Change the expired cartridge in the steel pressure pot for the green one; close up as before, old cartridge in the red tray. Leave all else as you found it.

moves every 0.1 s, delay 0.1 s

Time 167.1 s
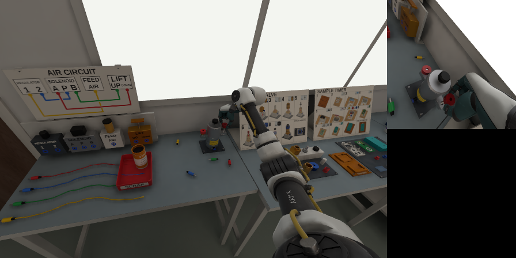C538 R544619414500600500438500578012t515527624i516564625m506545563r490542556l478542551e566594320 E467535

hold
R499500498501500499500
R499502497502499498500t503521493i502482494r500501499
R499504497
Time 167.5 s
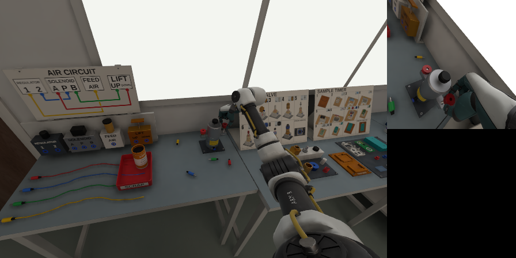C538 R544620413502600501437500578012t515528624i516564625m506545563r490542556l478542551e567595319 E467535

R500504498
R500504499501501500500
R499504499
R499504498t502519494
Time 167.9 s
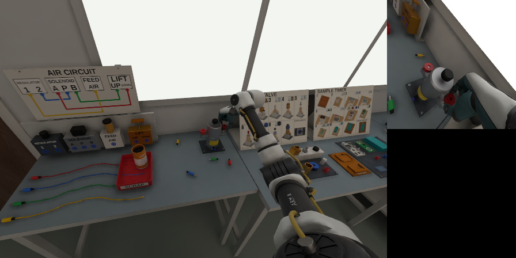C538 R544622413502600503438499578011t516528624i515565625m506545563r490543556l478542551e567596318 E467535

R500504498
R500502498
hold
hold
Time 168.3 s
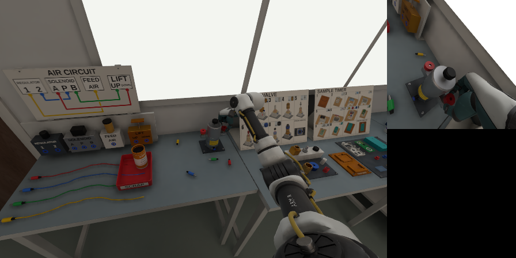C538 R544624413502600503438499578011t517528624i515565625m506545563r490543556l478542551e567597318 E467535

hold
R499498499500506500500
R500498499500513500500
R500498498500517500500
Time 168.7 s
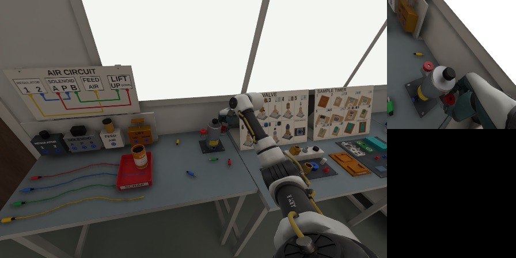C538 R544624413502600502445499583011t516528624i515565625m506545563r490543556l478542551e567598317 E467535

R499497498500517500500
R499497498500517500500
R499497498500517500500
R499497498501517500500
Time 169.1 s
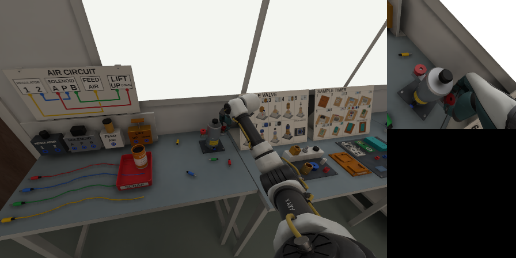C538 R544624413502600501467499594011t516528624i515565625m506545563r490543556l478542551e566601315 E467535

R499497498501516499500t501514496i502485496
R499497498500510499500t500505499i500495499
Rt500499500i500501500
Rt501497500i500503500
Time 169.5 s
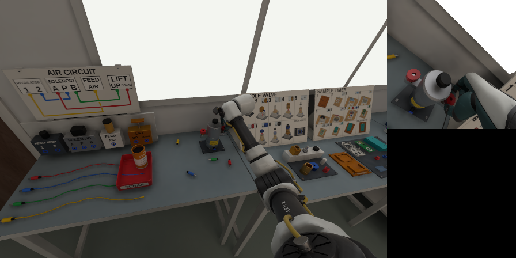C538 R544624413503600501481499598013t515527624i515566626m506545563r490543556l478542551e563603315 E467535

Rt501495500i500505500
Rt501490500i501509499m500499505r500498504l500498503
R500498499t500493500i500507499m500500506r500499503l500499503
Ri500504500m500500506r500498507l501498506
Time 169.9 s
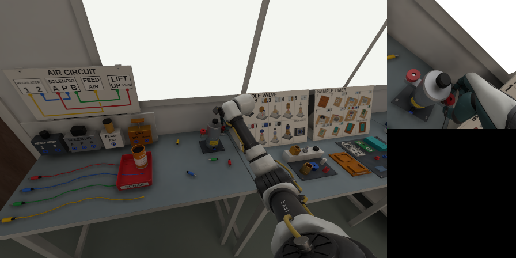C538 R544624413503600501481499598025t516519624i515575625m506544567r490541558l478541553e563603315 E467535

Rm500500506r500499504l501499503
Rm500499505l501498504
R499498497500500501500r500500502l501499503
R495498490499500502500m500500502r500500502
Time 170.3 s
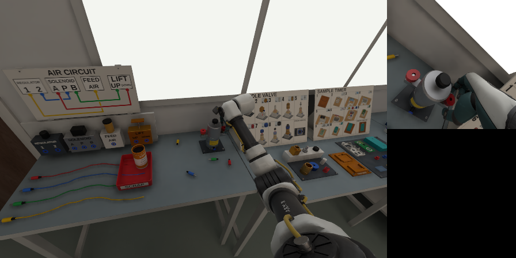C538 R544624413503600501481499598026t515518624i515576626m506543573r490540563l479539558e563603315 E467535

R495497483499500503500r500500502l500500502
R512497486r500500502
R530497496
R526498517i500493499
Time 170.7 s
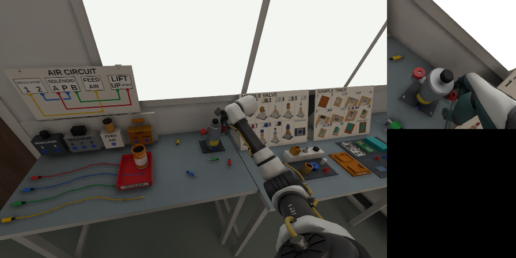C538 R548624409500600500481500598030t515518624i515582626m506544574r490540565l478539559e573601311 E467535

R507498535i500491499
R482498529i500498500
R464498504
R471498481
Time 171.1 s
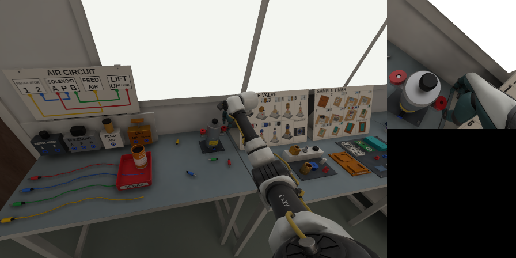C538 R545624418501600499481501598029t508515624i515575625m506544574r490540566l478539560e559600318 E467535

R486498467t508504501
R511498471t506506501
R532498484t501502500
R532498507
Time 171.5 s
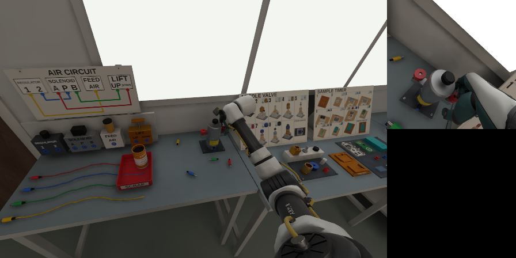C538 R546624409500600501481499598030t516519625i516584626m506544574r490540566l478539560e572602312 E467535

R515499529t499499500i499490499
R491498535
R470498514i500499500
R466497489i500501500
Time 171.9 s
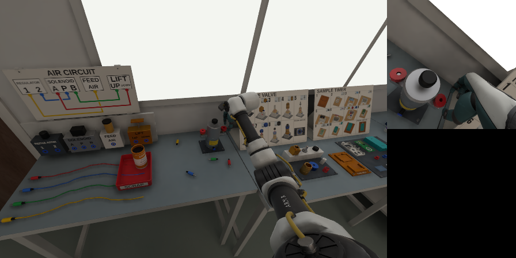C538 R546624419500600500481500598027t510517624i515574625m506544574r490540566l478539560e559599319 E467535

R480497471
R500498468t510506500
R525499478
R533498497t501501500
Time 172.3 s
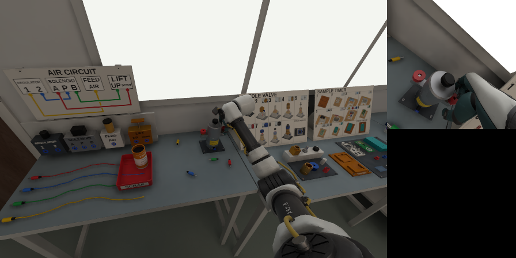C538 R545624409500600501481499598029t516519624i516582626m506544574r490540566l478539560e570603312 E467535

R523499521t499500500i499493500
R502498536i500492500
R477498523i500498500
R463498498
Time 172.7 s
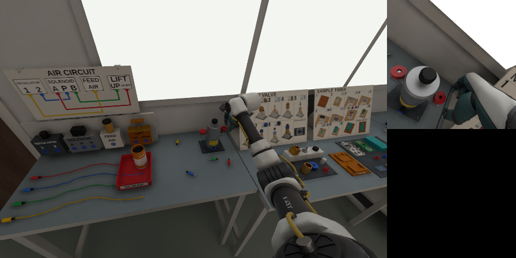C538 R547624419499600500481500598025t514518624i515574625m506544574r490540566l478539560e560599319 E467535

R474498477t501500500i500501500
R490498466t510504501
R516498473t506504500
R534498487t501501500
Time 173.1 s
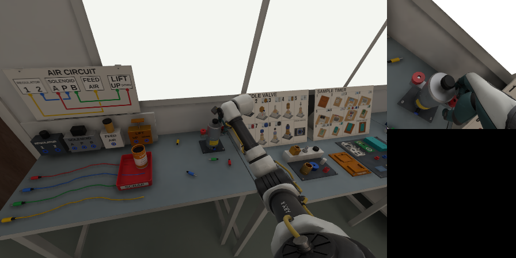C538 R543624410500600501481499598027t515518625i515578626m506544574r490540566l478539560e568603313 E467535

R530498512
R512499532i499491499
R486498532i500497500
R467498509
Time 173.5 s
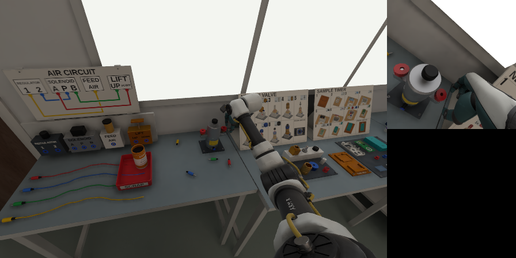C538 R548624419499600500481500598026t515518624i515575625m506544574r490540566l478539560e561599319 E467535

R468497484
R483497469
R505498469t509506500
R529499481t502502500
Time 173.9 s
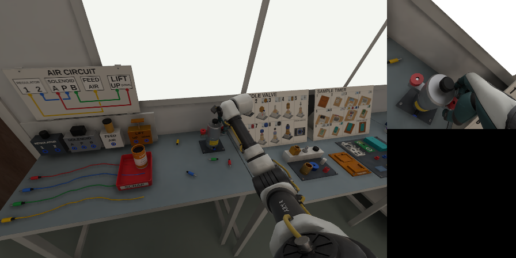C538 R542624410500600501481500598026t515518624i515575626m506544574r490540566l478539560e566604313 E467535

R534498492
R525499496
Ri500492499
Ri500498500
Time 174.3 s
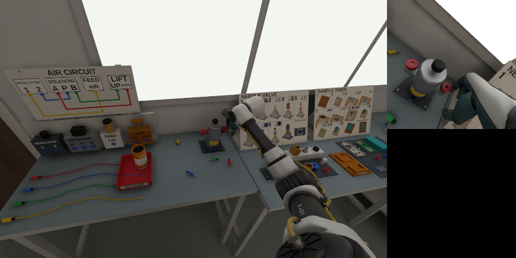C538 R551624409500600500481500598026t516518624i515575626m506544574r490540566l478539560e576599310 E467535

Ri500501500
R499498499i500501500
hold
R501498499
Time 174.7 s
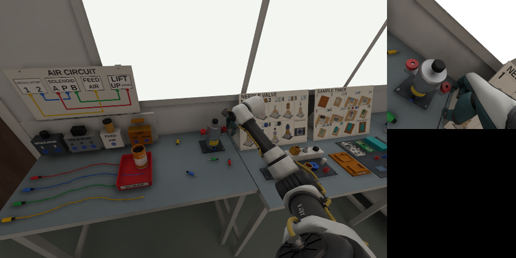C538 R551624409500600500481500598026t516518624i515575625m506544574r490540566l478539560e576599310 E467535

R501498499
hold
hold
R497498519
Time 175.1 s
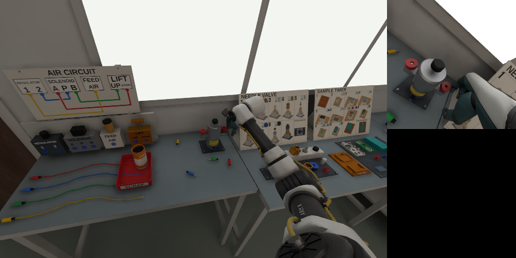C538 R551624409500600500481500598026t516518624i515575625m506544574r490540566l478539560e576599310 E467535

R493498539
R478499530
R465499504
R472498480
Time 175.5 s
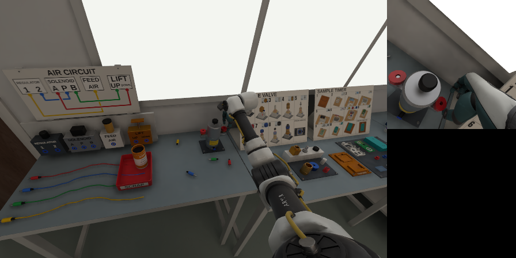C538 R545625418501600499481501598028t507516624i515575625m506544574r490540566l478539560e558600318 E467535

R486497467
R510498470t509506500
R532499483t502502500
R531499507
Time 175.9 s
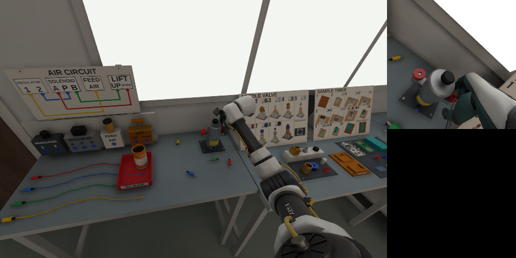C538 R547624409500600501481499598029t516519624i515583626m506544574r490540566l478539560e572602312 E467535

R515499529t499499500i500491500
R491498535
R470498514i500499500
R466497488
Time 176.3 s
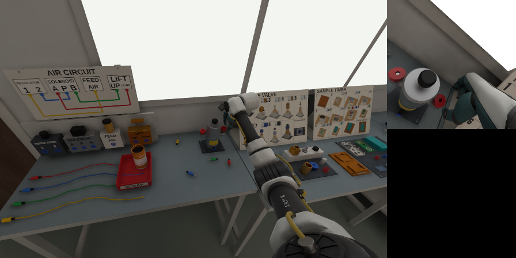C538 R546625419500600499481501598027t511517624i515575626m506544574r490540566l478539560e559599319 E467535

R480497470i500501500
R499497467t511506501
R525498479
R534499497t501501500
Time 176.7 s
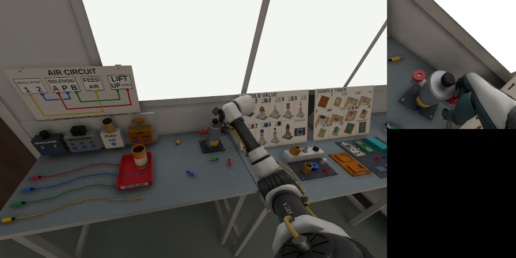C538 R545624410500600501481499598029t516518625i516581626m506544574r490540566l478539560e570603312 E467535

R523499520t499500500i499493499
R501499536
R477498524i500499500
R464498498
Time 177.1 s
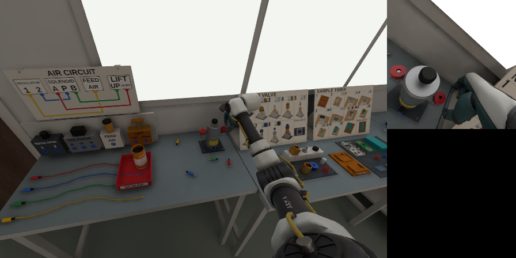C538 R547625419499600500481500598026t514518625i515575625m506544574r490540566l478539560e559599319 E467535

R474497476
R490497466t510504500
R516498473t507504500
R534499487t502501500
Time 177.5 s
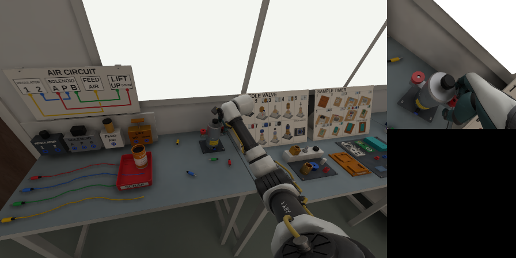C538 R544624410500600501481499598028t516518624i516579626m506544574r490540566l478539560e568603313 E467535

R529499512t499500500
R510498532i499491499
R486498532
R467498509i500499500
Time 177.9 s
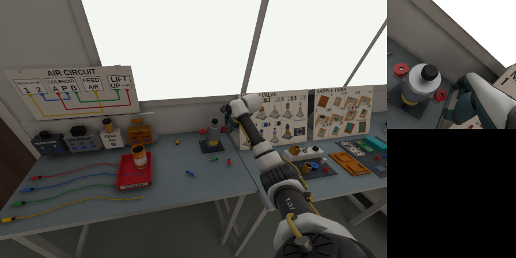C538 R548625419499600500481500598025t515519624i515575625m506544574r490540566l478539560e561599319 E467535

R468498484i500501500
R483497469t507502500
R505497469t511506501
R529498481t503502500
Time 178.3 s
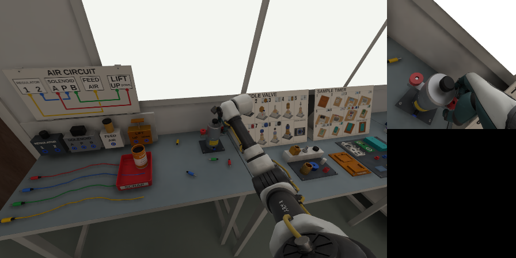C538 R543625411500600501481500598026t515518624i515576625m506544574r490540566l478539560e566604313 E467535

R533498501
R519499524t499500500i500492500
R495498536
R473498519i500499500
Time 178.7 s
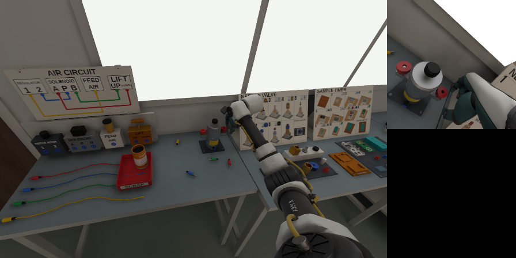C538 R549625418499600500481500598025t515519624i515575625m506544574r490540566l478539560e562599318 E467535

R464497493
R477497473t503500500
R494498466t512504501
R521498475
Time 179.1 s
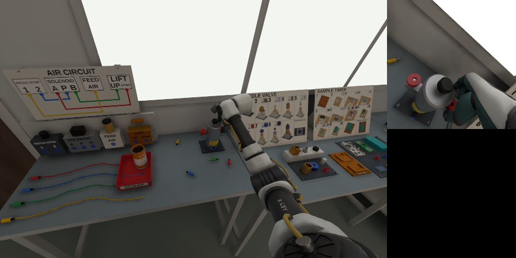C538 R542625412500600500481500598027t515517624i515575625m506544574r490540566l478539560e564604314 E467535

R534498492t501501500
R522499515t499500500
R496499530i500492500
R472498522i500498500
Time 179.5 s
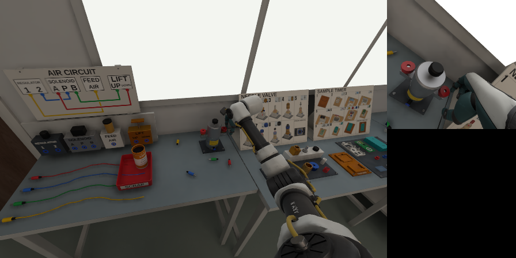C538 R548625416499600500481500598026t516518625i515575625m506544574r490540566l478539560e564601317 E467535

R468497502
R481497480i500501500
R498497469t507508500
R517498478
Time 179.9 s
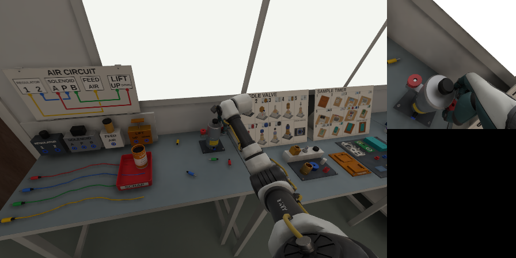C538 R542625411500600500481500598027t515517625i515575625m506544574r490540566l478539560e565604314 E467535

R525498493t500501500
R520498500
R509498499i499494500
R501498498i500494500
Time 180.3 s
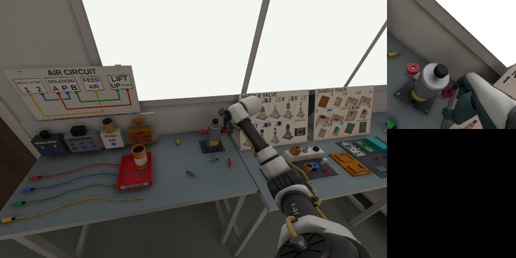C538 R549625410500600500481500598026t515519625i515577626m506544574r490540566l478539560e572601312 E467535

Ri500498500
hold
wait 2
R498498498i501498499
hold
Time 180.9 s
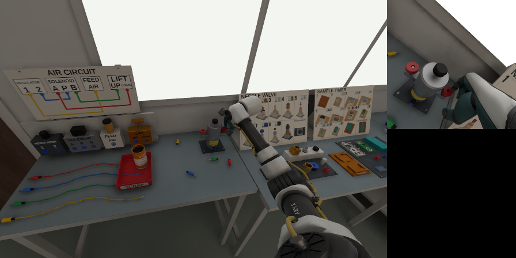C538 R548625410500600500481500598026t515518625i515576626m506544574r490540566l478539560e571601312 E467535

hold
R499497498
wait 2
R496497514
R491498527
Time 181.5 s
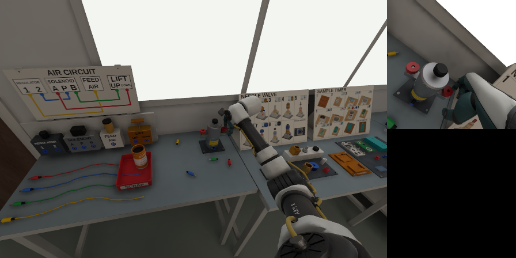C538 R548625411500600500481500598026t515518625i515575625m506544574r490540566l478539560e568602314 E467535

R480498520
R475498501i500501501
R484498481
R499498470t506508500
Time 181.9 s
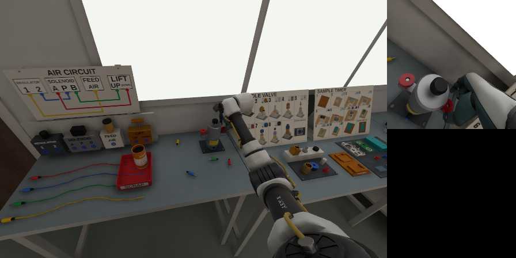C538 R541625416500600500481500598030t512514625i516575625m506544574r490540566l478539560e560603316 E467535

R517498478t502503500
R525498495
R517498517
R503498528t500499500i499494499
